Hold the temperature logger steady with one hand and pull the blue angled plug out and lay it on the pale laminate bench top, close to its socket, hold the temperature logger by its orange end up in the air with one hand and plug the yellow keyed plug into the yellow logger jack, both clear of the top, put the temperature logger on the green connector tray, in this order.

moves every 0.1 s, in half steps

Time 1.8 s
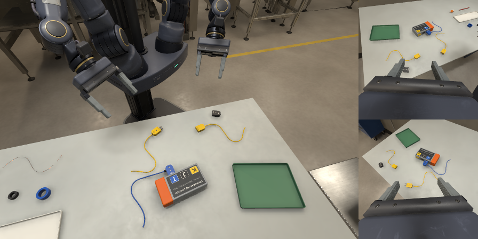C553 R460595337561571464449500414103e412505421 L527601373483564425402499521072e532511478

R535538436501468504500 L454534412504476499494
R531542433500464500500 L452534411504476499500
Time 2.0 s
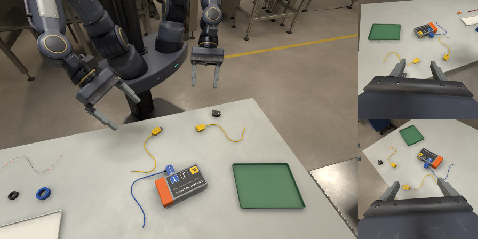C553 R464600329564572473460500408103e413506407 L522605364490566425401499513066e530514469

R534542432498462498497 L450534411504476501495
R531540433498464498500 L452532413502476500500e451532407
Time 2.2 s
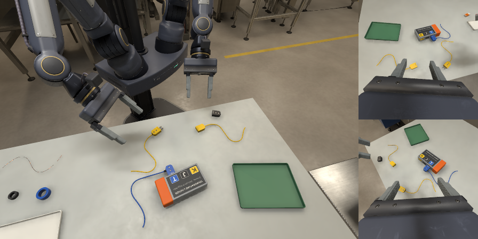C553 R468604322568571482473501404102e416508393 L517608354496567426400499504061e526516459

R531540435498464498500 L452532411502476500495e452540411
R531542433498464498500 L454532412502476500500e462550414
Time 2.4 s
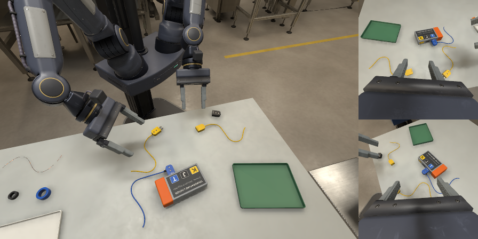C553 R471609315570571491487501401100e419513381 L512612345503567426400499495056e520520449

R531542433498464498500 L454532412504476501495e465558416
R531540433500464498500 L454532412504476499500
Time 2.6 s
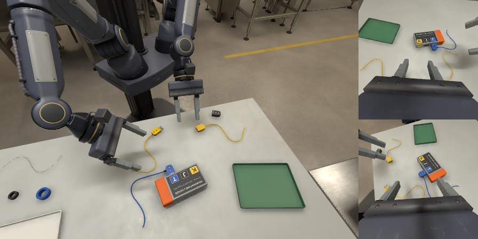C553 R474614307571570501500501400100e422520369 L508616335510569428401499486051e517526441

R531540435500466500500 L452532413504478499494
R531540435498466500497 L452532413502478500500
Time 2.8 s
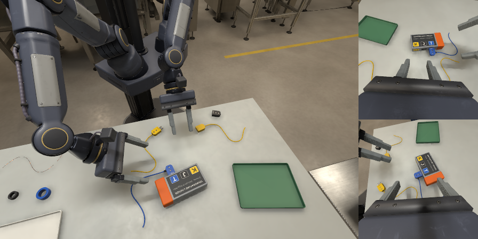C553 R477618300570570510513501401100e425528359 L503620325516570430402500478045e513534432

R531540433498464498500 L454532414502476500496
R527538436498466498500 L457532419502478500500
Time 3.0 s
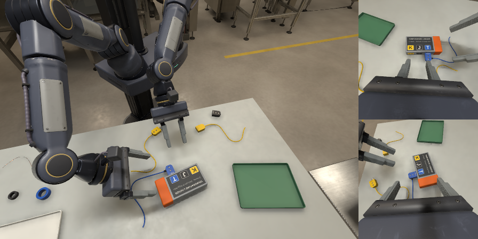C553 R481623293569570520527501404100e429538350 L498623316522571433405500469041e508543425

R522534446498472498500 L459528427502480500500
R517522461498480498500 L471520446500486500500
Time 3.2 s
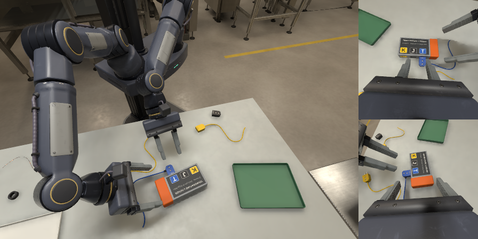C553 R483626287567569526536501407097e432549343 L493626309526572436407500463041e502554419

R512512476498486500500 L481512467500490500500
R507504487 L491504484
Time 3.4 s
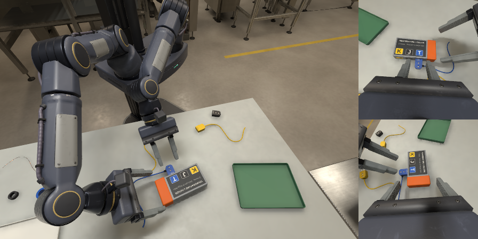C553 R484628285566569529540500408097e434556340 L492628306528572437408500460041e498561416

R503500497498498500500
hold
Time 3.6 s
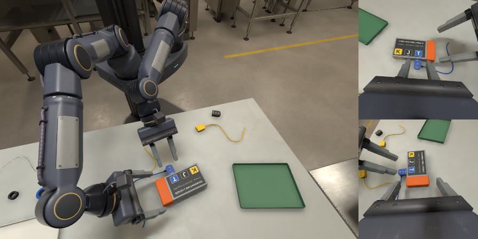C553 R484628284566569529540500409097e435557340 L492628305528572436408500460041e497563415

hold
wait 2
R501496504
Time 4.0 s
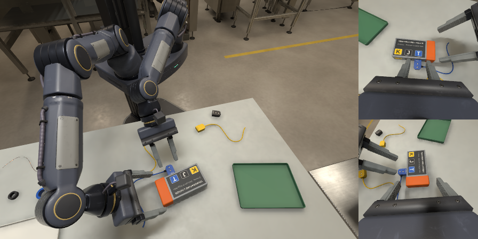C553 R484628284566569529540500408097e435557340 L492628305528572436408500460041e497563415

R501494506 L501496506
hold
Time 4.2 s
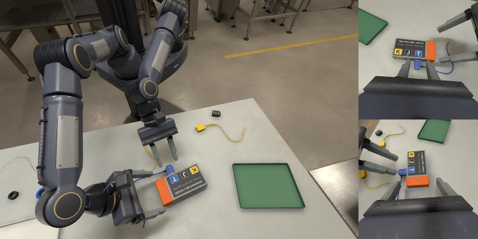C553 R484627284566569529540500408097e435557340 L492628306528572436408500460041e497563415

hold
hold
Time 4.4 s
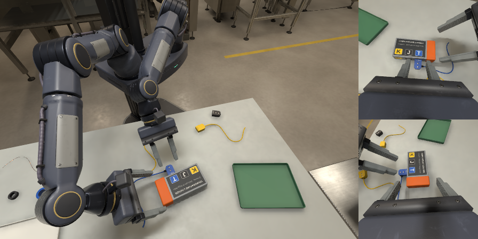C553 R484627285566569529540500408097e435557340 L492627306528572436408500460041e497562416

R501504504 L500504500500500500497
R503512507500500500497 L502510500500500500496
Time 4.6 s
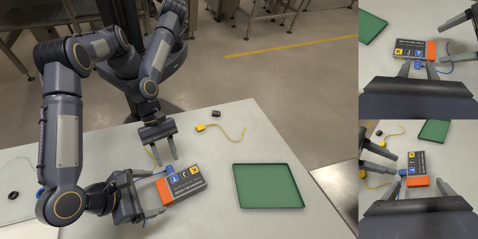C553 R484628285566569529540500408097e435557340 L492628306528572436408500460041e497563415

R506524510 L503518497
R510532512500502500500 L503524495
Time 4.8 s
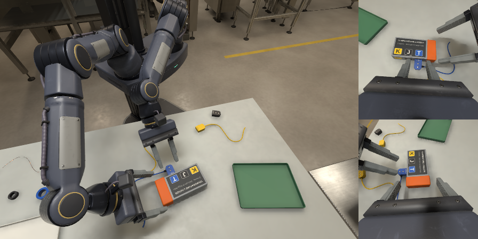C553 R485630285566569529540500408097e435557340 L492630305528572436408500460041e497565415

R514538511 L504530493
R516536512 L506530493
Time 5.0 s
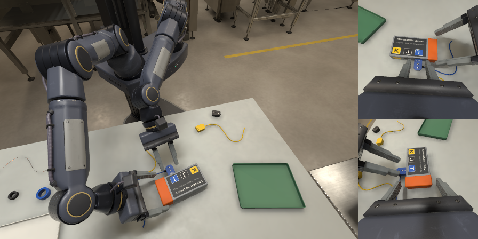C553 R486635286566569528539500408094e435559339 L493633304528572437408500460037e497568414

R514530509 L505522495
R512524509 L503514497
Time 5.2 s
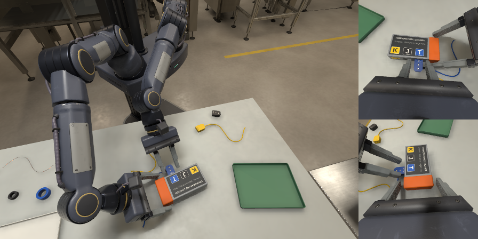C553 R488638287566569528539500408094e436560339 L493636303528572437408500460037e496571413

R508516508 L500508498
R505508505 L500504500500502500497
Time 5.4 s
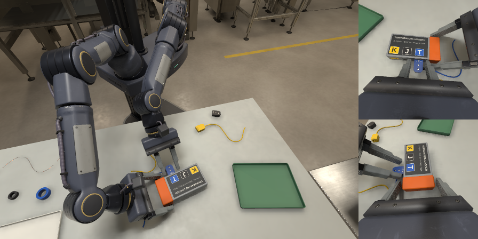C553 R489640288566569529539500408094e437561339 L494637302528572436408500460037e496573413

R501502504
hold
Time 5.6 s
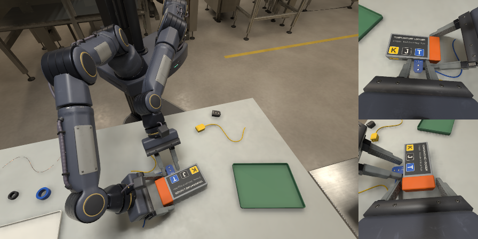C553 R489641288566569528539500408094e437561338 L494638302527572436408500461034e496573413

R500498502
R500498502500500500460 L499498504498500500466
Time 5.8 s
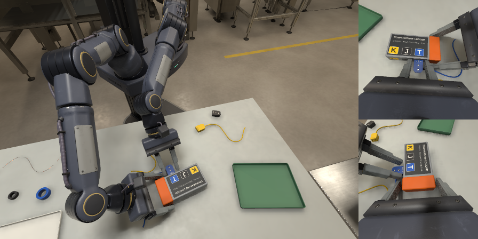C553 R489641288566569528539500408094e437561338 L494638302527572436408500461034e496573413

R500498502500500500460
R500498502500500500460
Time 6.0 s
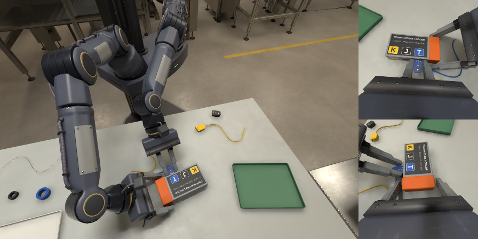C553 R489641288566569529539500408094e437561338 L493638302527572436408500461024e496573413

hold
hold
